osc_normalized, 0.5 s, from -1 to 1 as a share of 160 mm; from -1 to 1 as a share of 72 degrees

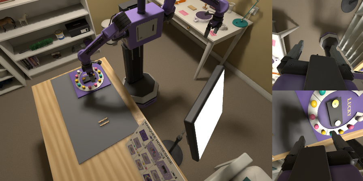R 185 -542 156, 0 0 -100, -98 22 0, 93. L 438 391 306, 0 0 -100, 0 -100 0, 94. Base. Camera 1023 -631 1060, -49 28 -83, 53 85 -3

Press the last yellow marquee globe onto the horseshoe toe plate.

[0.046, -0.121, 0.086, 0.000, 0.000, 0.000, -1.00, 0.000, 0.000, 0.000, 0.000, 0.000, 0.000, -1.00, 0.000, 0.000, 0.000]
